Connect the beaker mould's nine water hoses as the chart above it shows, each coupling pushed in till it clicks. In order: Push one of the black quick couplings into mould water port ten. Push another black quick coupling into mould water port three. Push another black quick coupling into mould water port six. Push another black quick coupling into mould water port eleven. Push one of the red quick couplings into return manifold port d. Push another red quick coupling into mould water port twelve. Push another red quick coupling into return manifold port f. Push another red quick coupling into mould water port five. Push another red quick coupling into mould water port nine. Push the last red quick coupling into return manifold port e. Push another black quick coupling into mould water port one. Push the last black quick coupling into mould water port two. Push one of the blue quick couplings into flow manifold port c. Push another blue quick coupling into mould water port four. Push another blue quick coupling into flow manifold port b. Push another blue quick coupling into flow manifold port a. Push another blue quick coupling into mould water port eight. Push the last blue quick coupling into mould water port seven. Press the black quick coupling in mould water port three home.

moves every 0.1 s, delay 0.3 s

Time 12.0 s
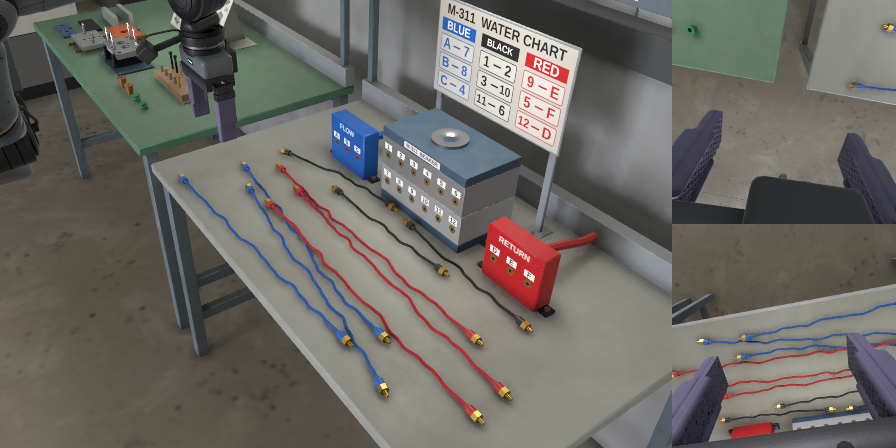C536 R449631494500600500445500584094e388564448 L376634691500600500554500416094e339569623

hold
R501500500
R504501500501497499500
R510503499501494497500
R518505498502490494500e507508491
R525507499503486492500e510513487
R531508499504483490500e511516484
R537509499504481487500e513519482
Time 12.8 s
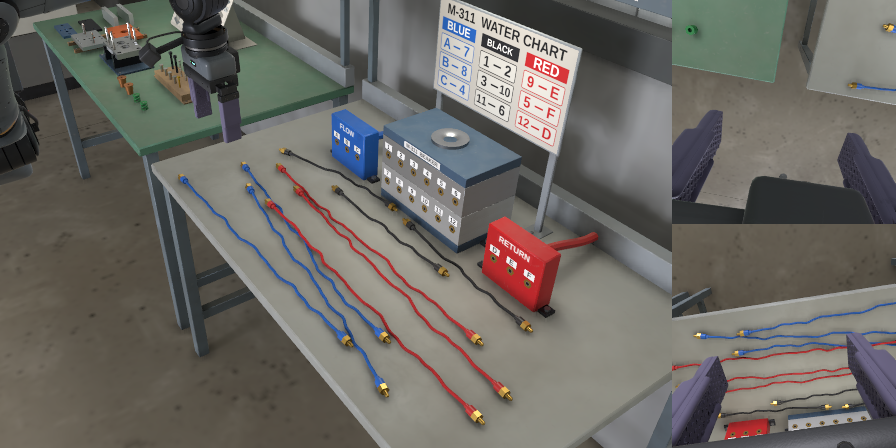C536 R452631494503600501440501580094e389566446 L376634691500600500554500416094e339569623

R543510500503479484500e514523480
R549511501503477481500e516528479
R554510501502477478500e516533478
R557508500501479475500e517537478
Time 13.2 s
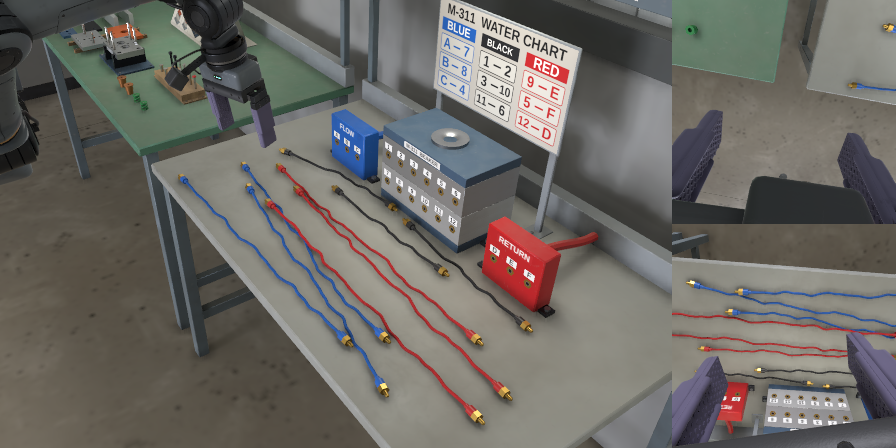C536 R467635493519598510421509561094e395574439 L376634691500600500554500416094e339569623

R559508499499480473500e517541478
R560507496497483471500e517545479
R560507492495487470500e516549481
R558507488493491471500e515552484
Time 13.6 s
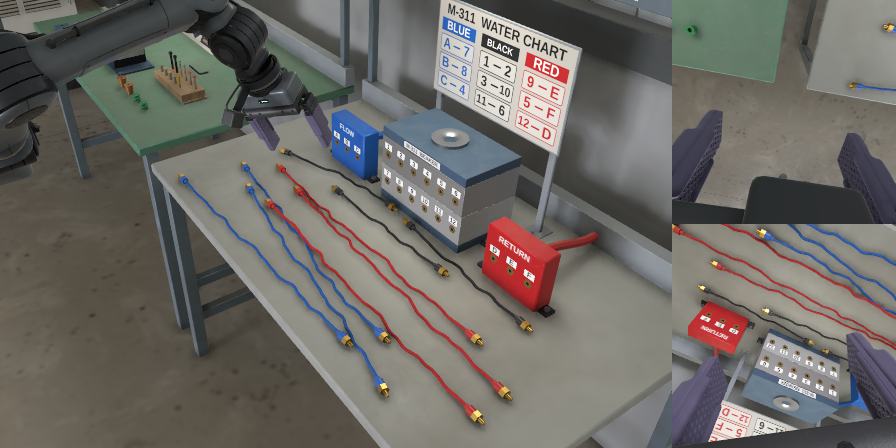C536 R490639493545587522413536533094e403589430 L376634691500600500554500416094e338569623

R554510482490496472500e513555487
R548513476488501474500e511556490
R542518471486505478500e509556494
R535523466485509482500e508557497
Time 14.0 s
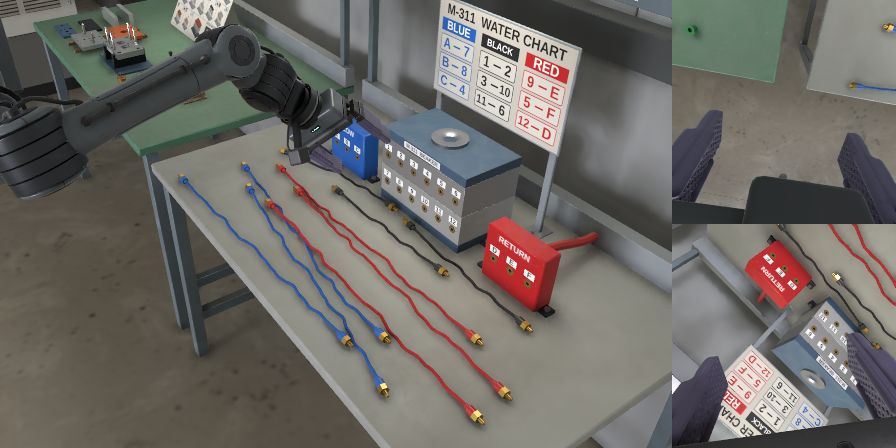C536 R516643489573564526432572513094e409611423 L376634691500600500554500416094e339569623

R527529463484513486500e505557500
R518533463483515491500e504554505
R510539463482516497500e502551507
R503543466483516502500e501547509
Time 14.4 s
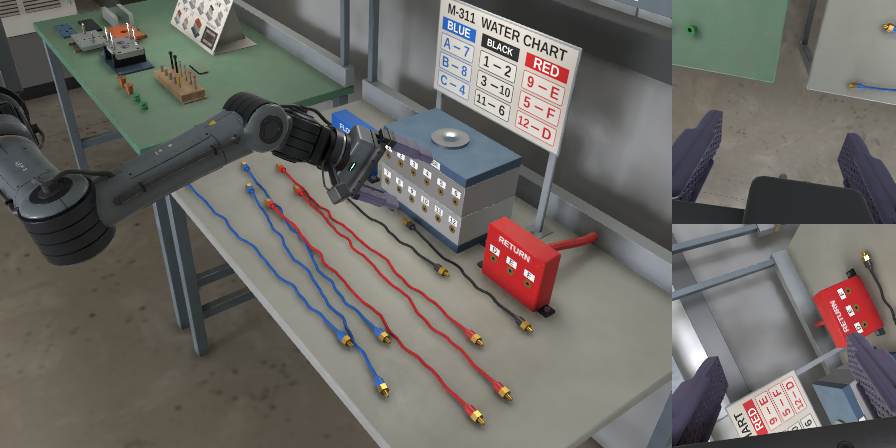C536 R533652475590543507457590499094e413635422 L376634691500600500554500416094e338569624

R495545469485515505500e499542512
R490544473486514508500e497538510
R486542478488513510500e498533512
R485538483490511510500e497528511
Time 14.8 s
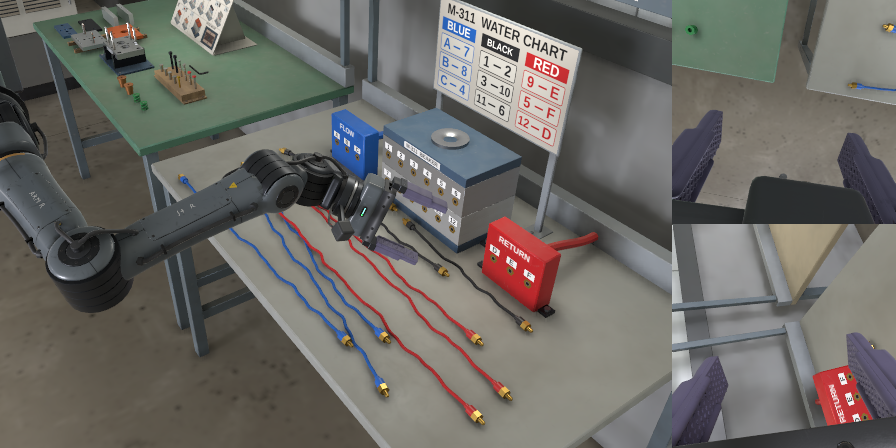C536 R537669460589539476457589486094e413655426 L376634691500600500554500416094e339569623

R485534488492509510500e497524510
R486528491493507509500e498518509
R489520494495505507500e498513506
R492512496497503505500
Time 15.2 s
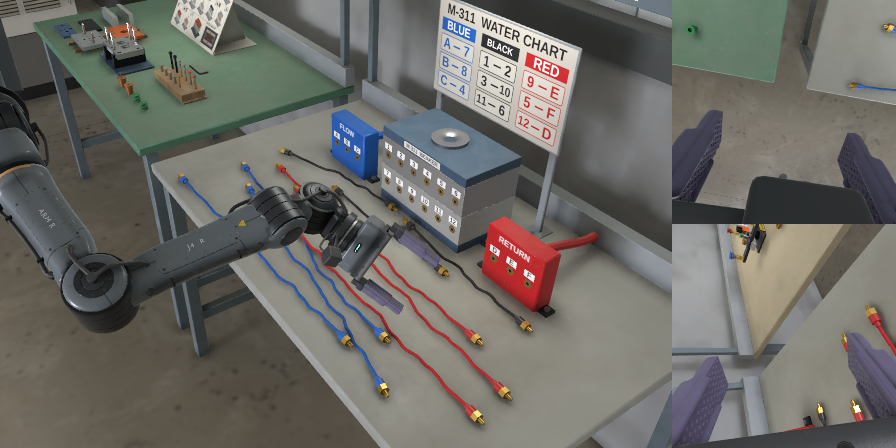C536 R530687451576545454441578480094e412668431 L376634691500600500554500416094e339569623

R496505499
R500501500
hold
hold
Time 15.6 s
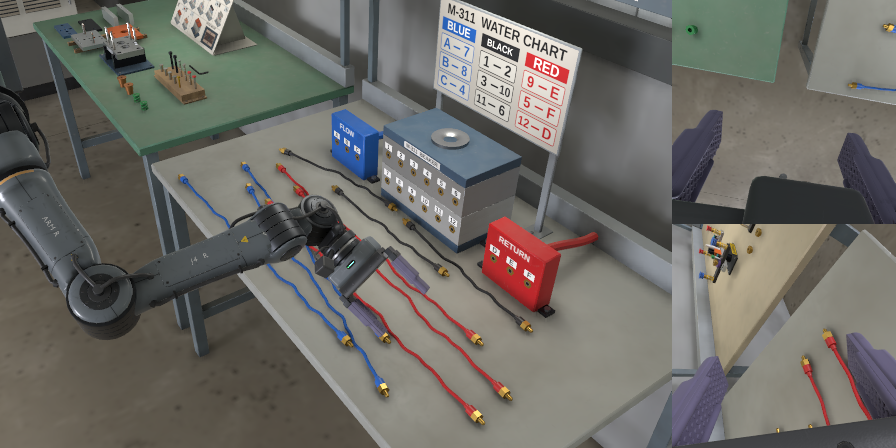C536 R526695449569549447433571479094e411672433 L376634691500600500554500416094e339569623

hold
R500498500 L500498500
R500491500e499492500 L500491500e500491500
R500483500e499483500 L500483500e500482499
R500477500e500479500 L500477500e499478500
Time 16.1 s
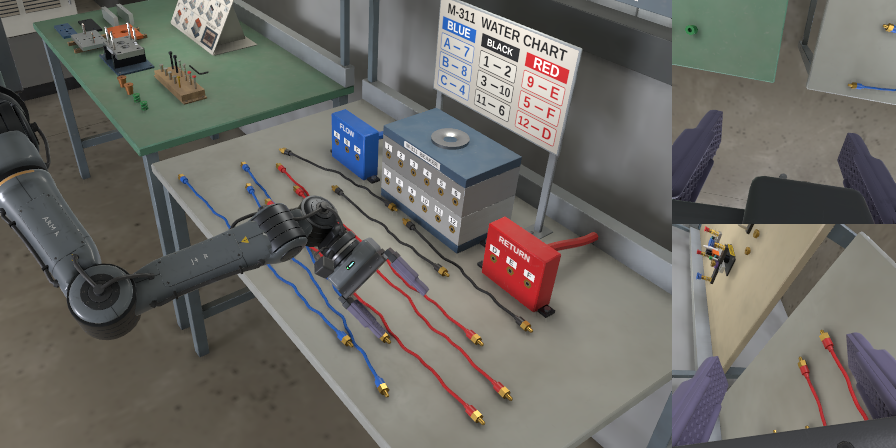C536 R526695449569549447433571479094e411672433 L376634691500600500554500416094e338569624

R500476500e500481501 L500476500e497479502
R500477500e500481501 L500476500e497479502
R500479500e500480500 L500479500e499480501
R500482500e500480500 L500482500e501481500
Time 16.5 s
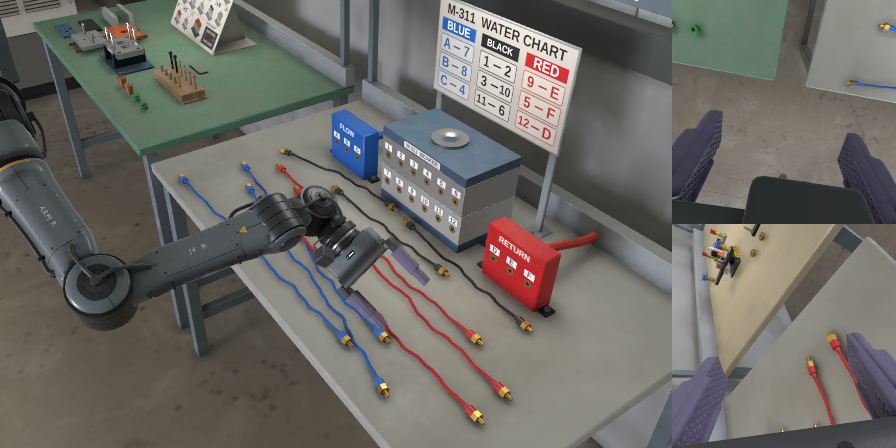C536 R526687449569549447433571479094e411664433 L376626691500600500554500416094e338560624

R500488500e500480499 L500488500e505483497
hold
hold
hold
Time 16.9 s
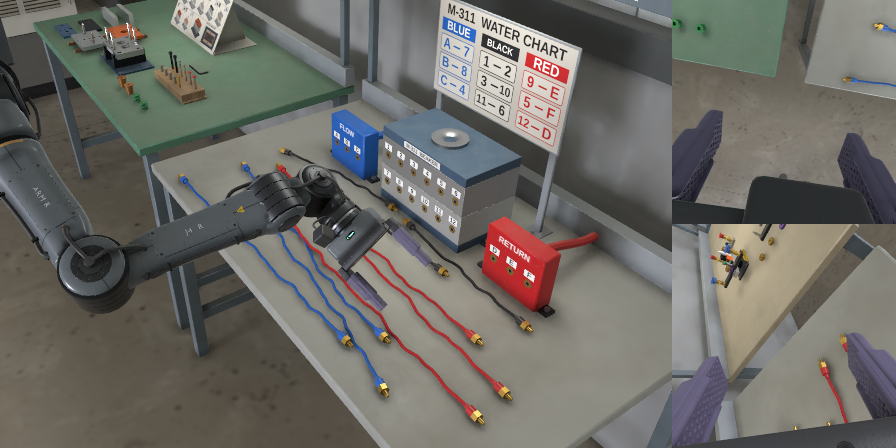C536 R526678449569549447433571479094e411655433 L376617691500600500554500416094e338552624

hold
hold
B501499502
B504494511
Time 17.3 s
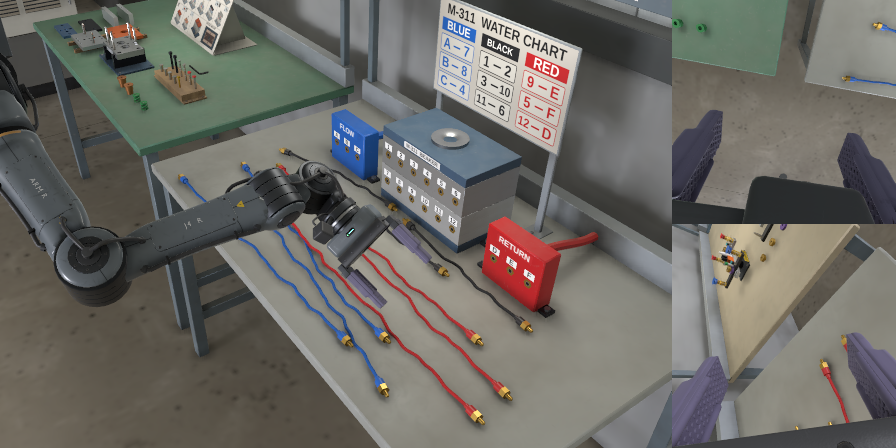C536 R526678449569549447433571479094e411654433 L376616691500600500554500416094e338551623

B509487525
B514480539
B519473551
R501499500 B523468560
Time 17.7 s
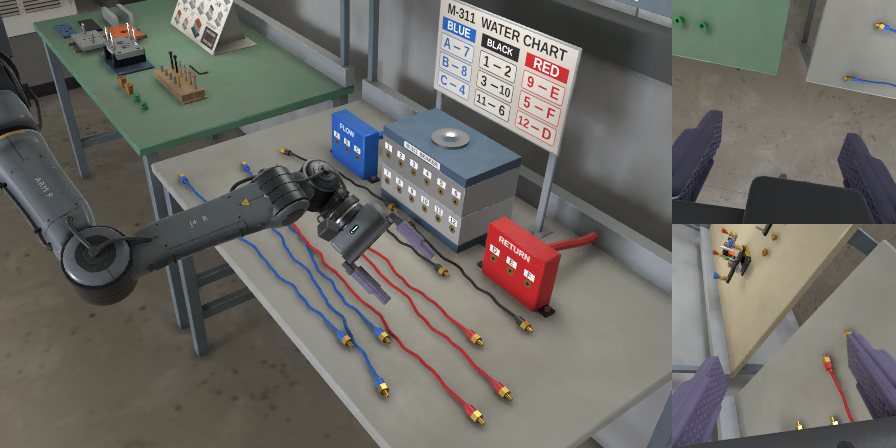C536 R532678455571549449434571477094e418654435 L373616692500600500557500418094e338551623

B526465567
B528464571
B528464571
B527465569
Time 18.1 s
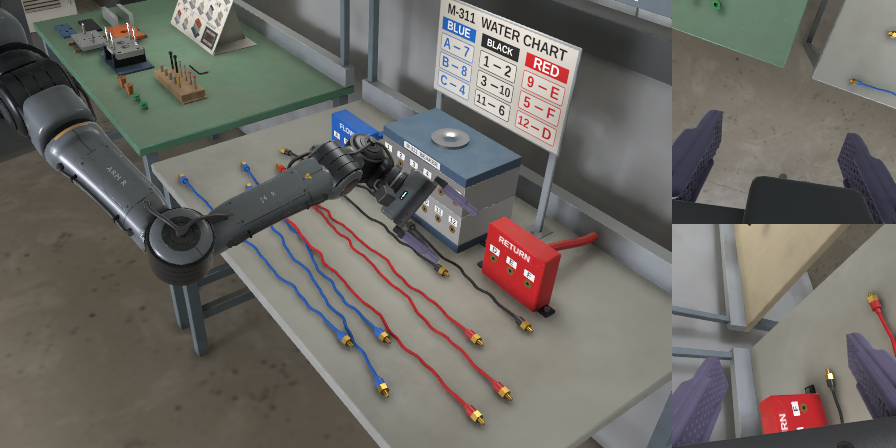C536 R558678489579549462439571465094e450654449 L360616693500600500571500430094e338551620

B524467564
B521471555
B517477544
B512484532
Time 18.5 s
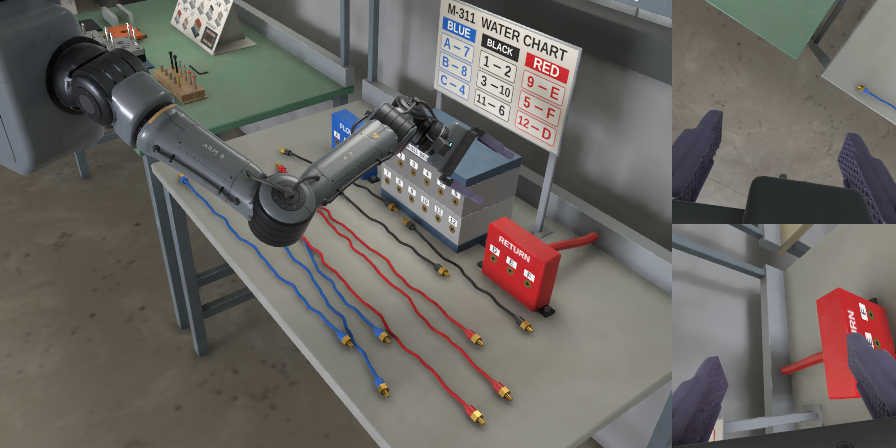C536 R582677535585549480447571453094e483654473 L345616693500600500584500446094e338551616

L499500500 B506491518
hold
hold
hold
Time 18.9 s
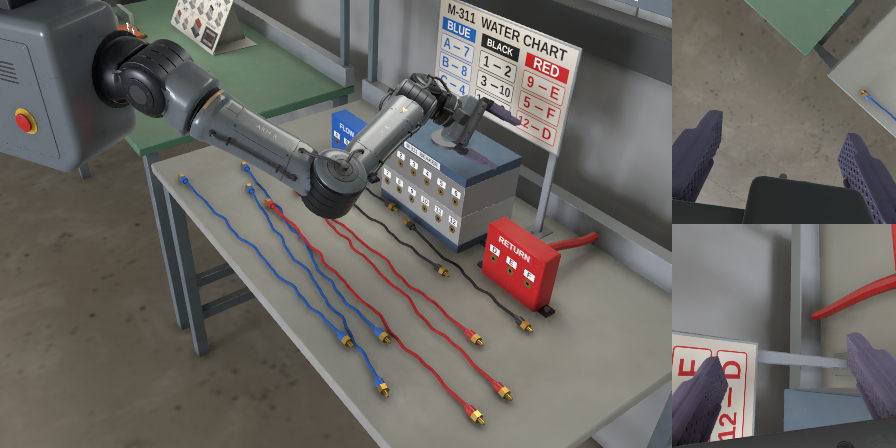C536 R589677559586549489453571448094e498654487 L337616692500600500589500455094e339551614

hold
hold
hold
R491502495495499505460
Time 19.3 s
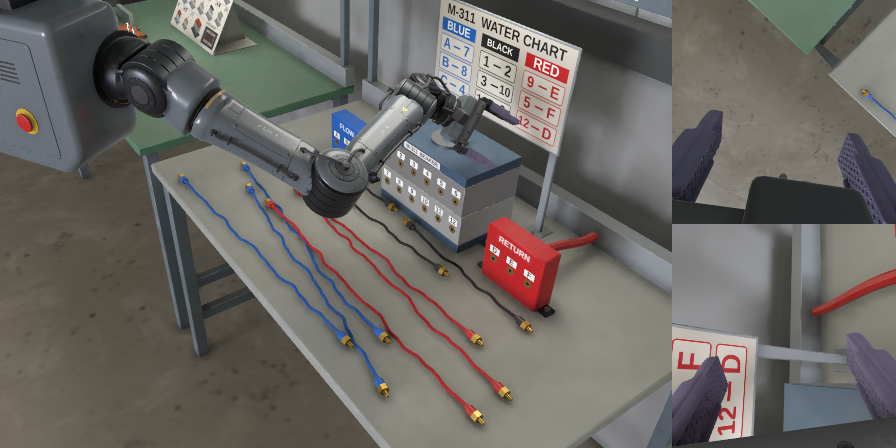C536 R589678559586549489453571448094e498654487 L337616692500600500589500455094e339551615

R479505489490497511460
R465510482491495515460
R455514475493495517500
R450521472493496519463
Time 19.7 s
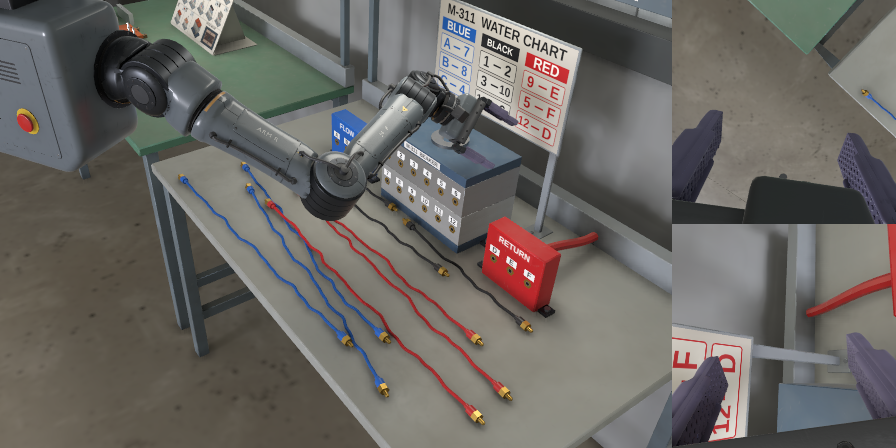C536 R585678556582555487449563442094e495660488 L337616692500600500589500455094e339551614

R449527475494498520500
R453536481493501519500
R459544486491503517500
R470550492488506514500
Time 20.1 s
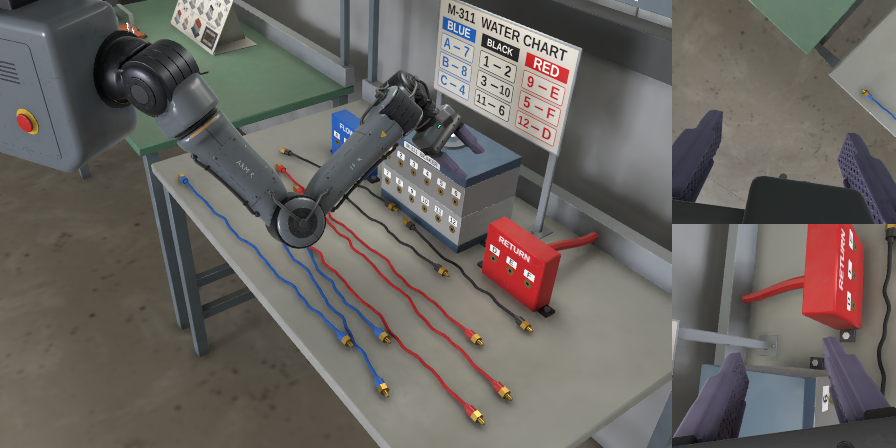C536 R564687545565574486438542433051e473686502 L337616692500600500589500455094e339551614

R482554499485509510500
R494555505480510506500
R501553506478510503500
R504539503483507500500
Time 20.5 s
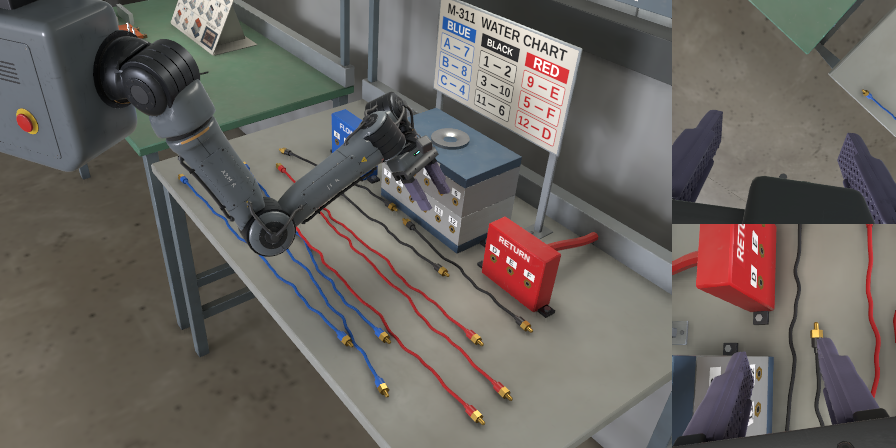C536 R550708542547582468426516434051e466690504 L337616692500600500589500455094e339551614

R504524502491504498500
R502512501
R501504501
R500500501501500500500
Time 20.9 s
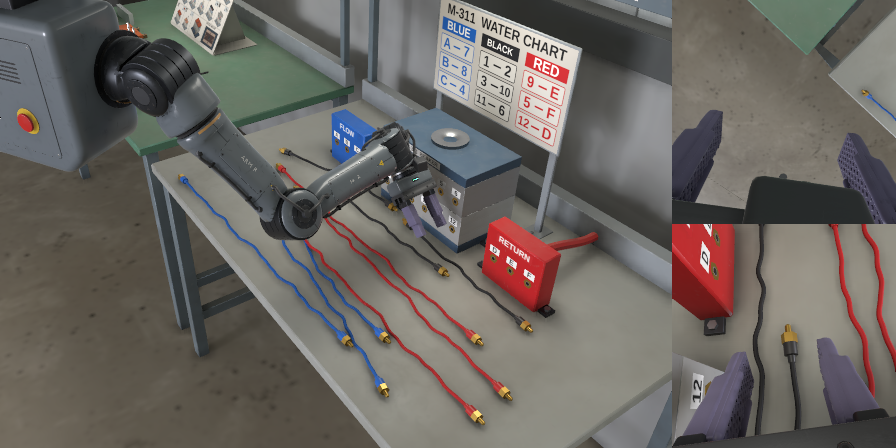C536 R552726543541571443419500441051e478682505 L337616692500600500589500455094e339551615

R500500501
R500501500500500500478
R502505496
R505512492
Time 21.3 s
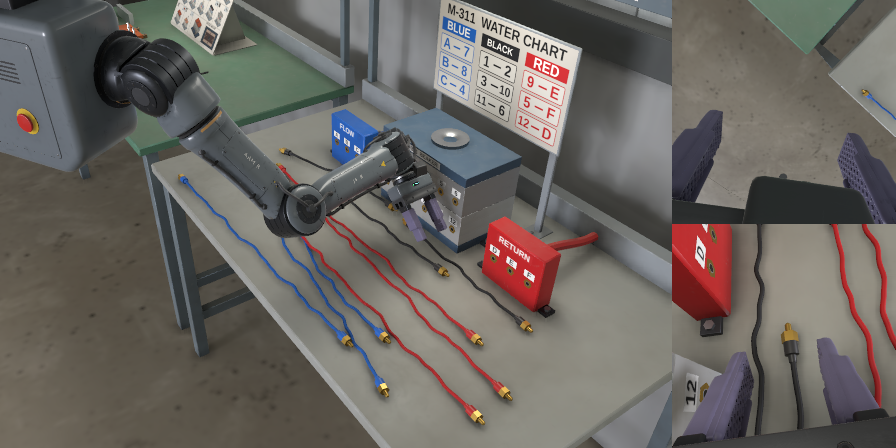C536 R552727544541571443419500442051e479682506 L337616692500600500589500455094e339551614

R508520487
R510527484
R508528487
R505526492501501500500
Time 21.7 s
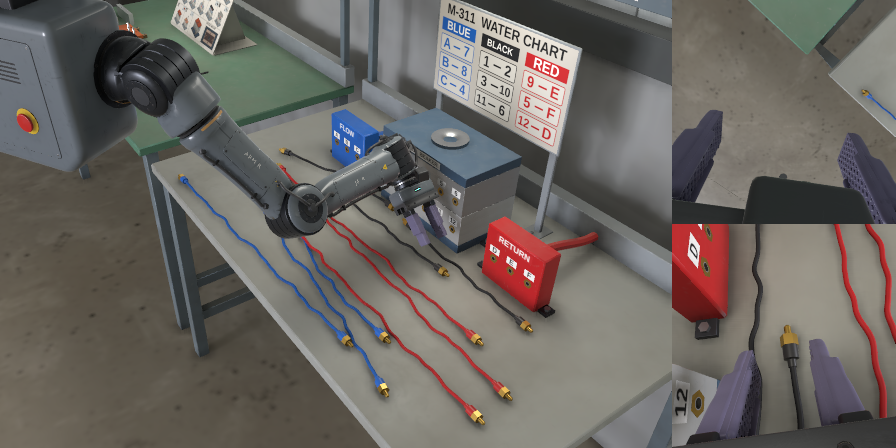C536 R554732540541571442419500442029e480681503 L337616692500600500589500455094e339551614

R502519496
R500512499
R500506500
hold
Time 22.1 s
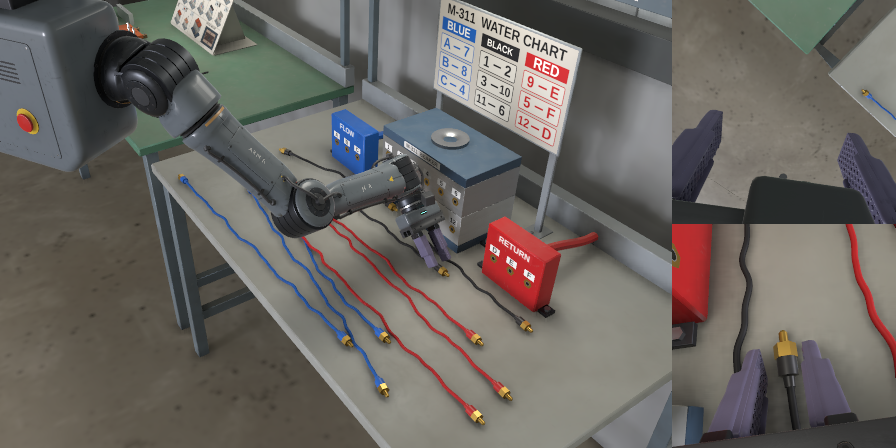C536 R557743536540571442418500443029e483678502 L337616692500600500589500455094e339551614

hold
R500500500500500500471
hold
hold
hold
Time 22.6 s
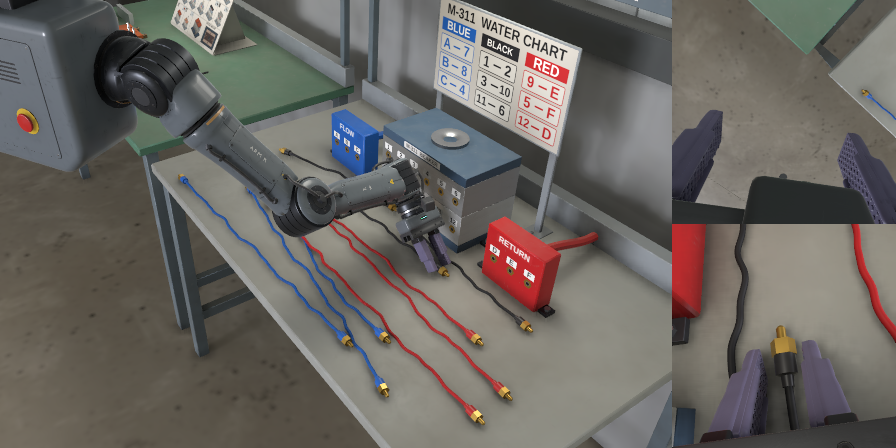C536 R557744536541571442418500443029e483678503 L337616692500600500589500455094e339551614

hold
hold
hold
hold
hold
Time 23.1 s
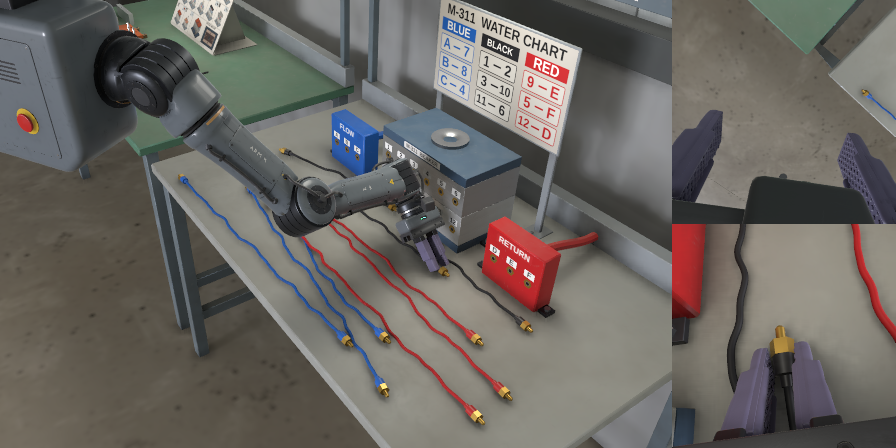C536 R557744536541571443418500443018e483678503 L337616692500600500589500455094e339551614

hold
R499489501
R498477503500498500500
R497463508500492500500
R494455512499485500500
R492465516499477500500
R491482519500470500500
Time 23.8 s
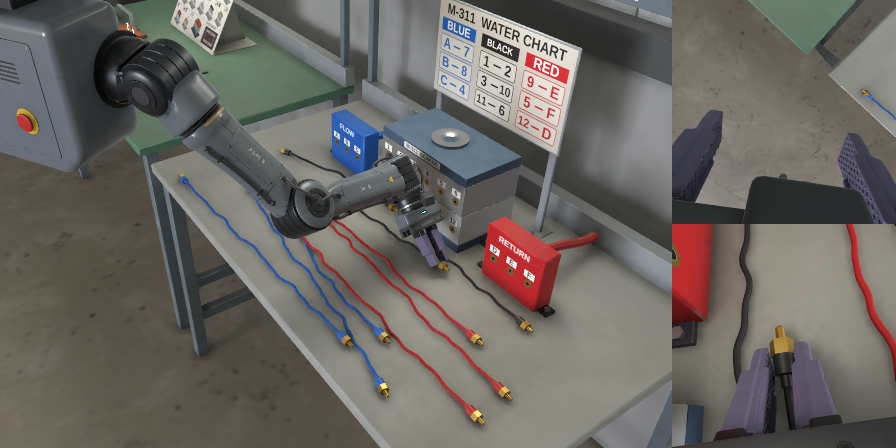C536 R556737537542571444420501440018e481680500 L337616692500600500589500455094e339551614

R488492522500467500500
R485495525500466500500
R482496529500466500500
R480497530500466501500
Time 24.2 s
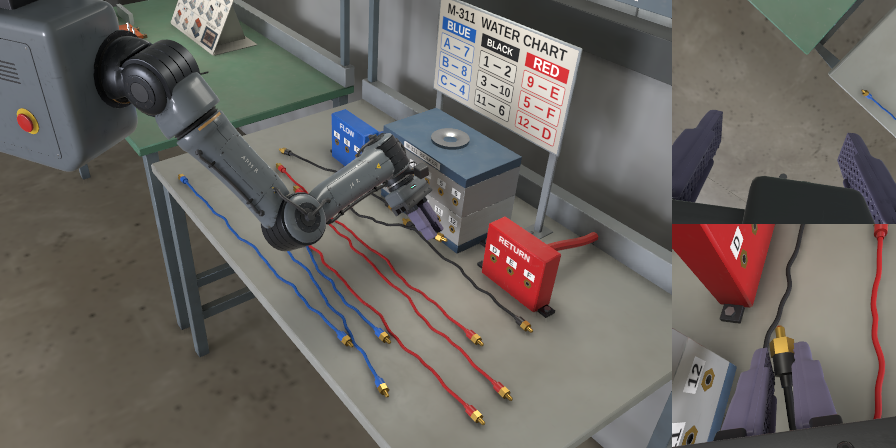C536 R552725545561571464448501415018e480678489 L337616692500600500589500455094e339551615

R480498528500466502500
R480499526500466502500
R483501523500465501500
R487505521501466501500
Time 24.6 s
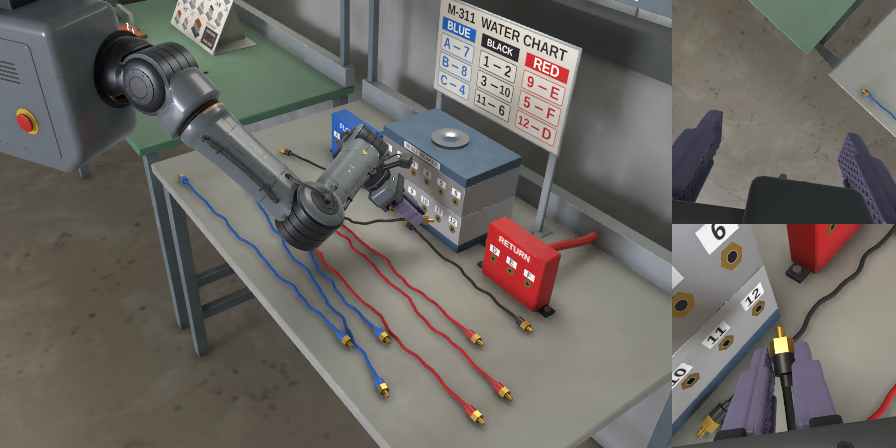C536 R544723557571570498497500400018e493656477 L337616692500600500589500455094e339551615

R499516519501474501500
R511525518501483500500
R514521515501491500500
R512511509
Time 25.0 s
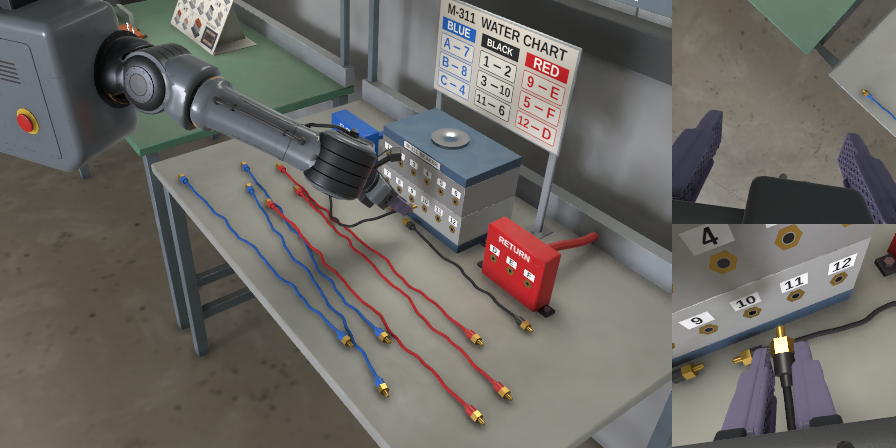C536 R538724567563572531544499410018e500637475 L337616692500600500589500455094e339551615

R508504504
hold
R501500500
hold
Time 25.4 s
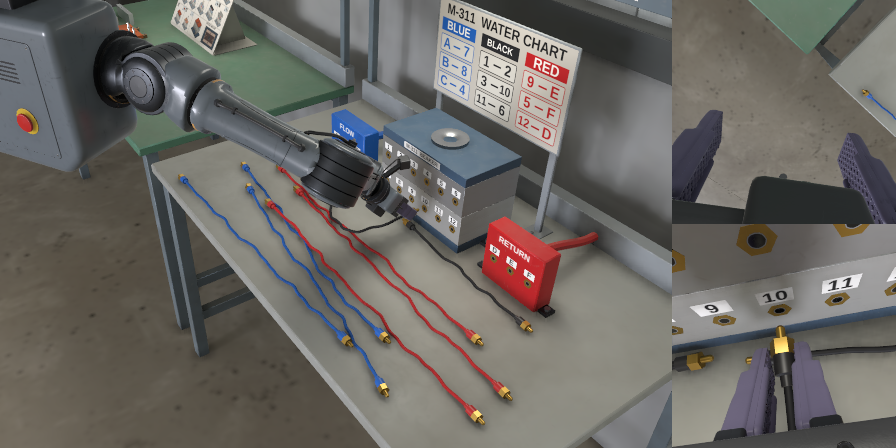C536 R543732572559572538554500416018e499644476 L337616692500600500589500455094e339551614

hold
hold
R503500502500499500500
R507501504
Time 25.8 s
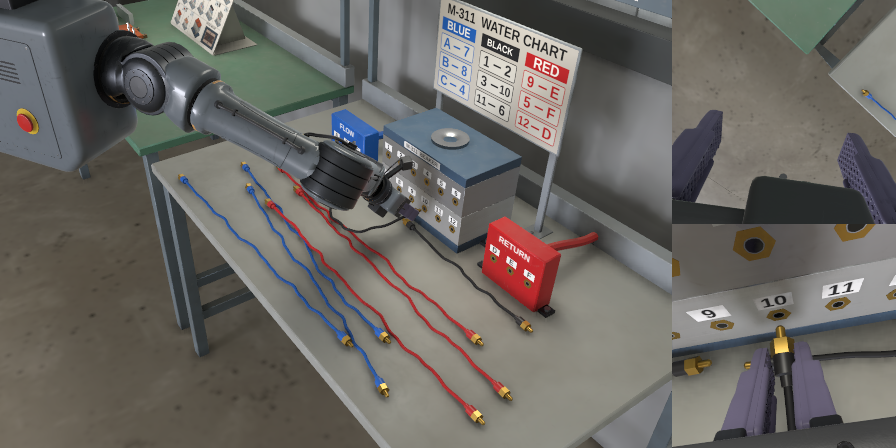C536 R543732573559571538554500416018e499644476 L337616692500600500589500455094e339551614

R509501505
R509500506
R508498506
R510496506501500499500
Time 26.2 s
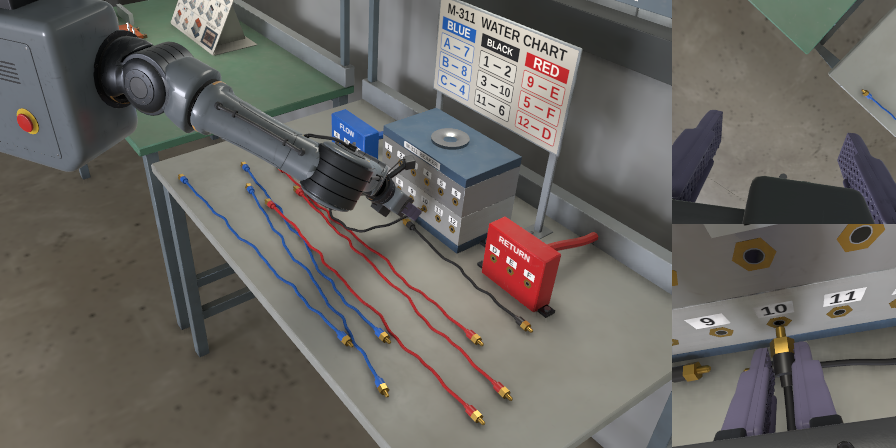C536 R546732574558572538555500416018e498646477 L337616692500600500589500455094e339551614

R512495508501500498500
R513494508502501497500
R515493509
R517492510503500497500
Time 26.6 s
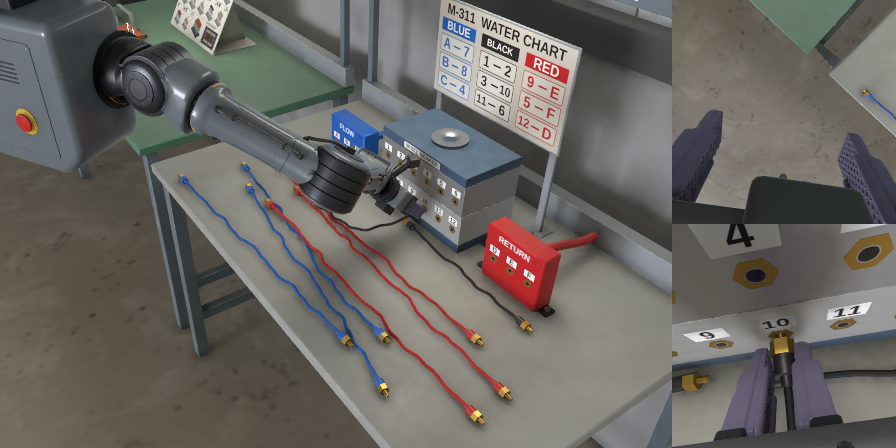C536 R547732575558572538555500417018e498647479 L337617691500600500589500455094e339551614

R514492509
hold
hold
R508495505502500498500
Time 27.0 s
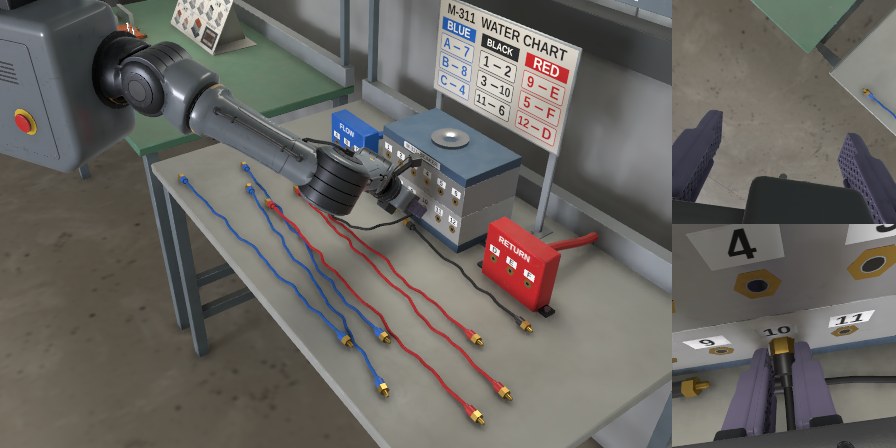C536 R548732576558572538555500417018e498648479 L336617691500600500589500455094e339551614

R504498502501500499500e498503498
R501500500500500500500
R499501499
R498501499
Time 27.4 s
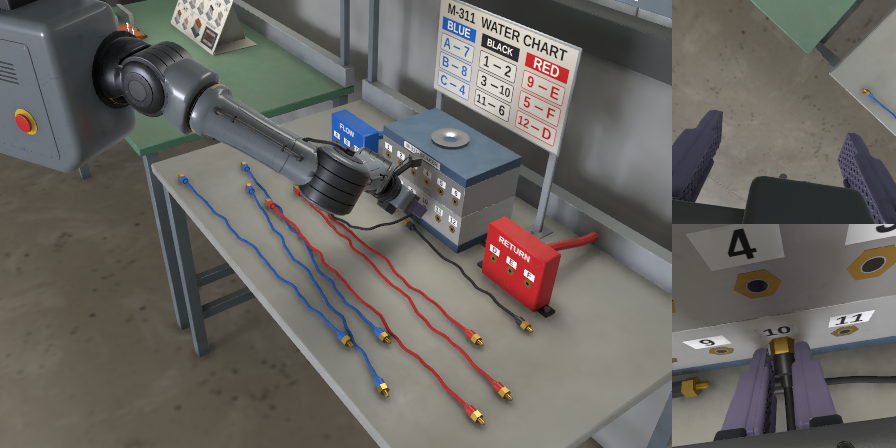C536 R548732576558572538555500417018e498648479 L337616692500600500589500455094e339551615

hold
hold
R498501499500500501511
hold
